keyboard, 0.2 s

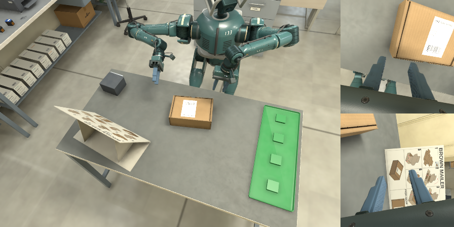R -162 863 801, -15 41 -90, -8 -91 -40, 40. L 169 856 714, -22 97 -7, -97 -20 16, 40. Base. Camera 1059, -8 83 56, 100 9 0

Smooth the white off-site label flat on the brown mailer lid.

R> a3 r2 L> d8 r3 s1
